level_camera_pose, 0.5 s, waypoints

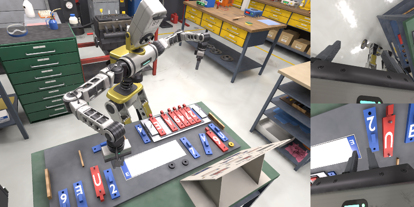R -111 748 484, 0 100 0, -90 0 -44, 25. L 373 675 1319, 0 100 0, -32 0 -95, 110. Base. Camera 860, 4 63 77, 100 -7 0
R472687371500600500410500456025 L593669580500600500468500405110 B500500500

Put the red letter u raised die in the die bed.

R460692345500600499410500457025
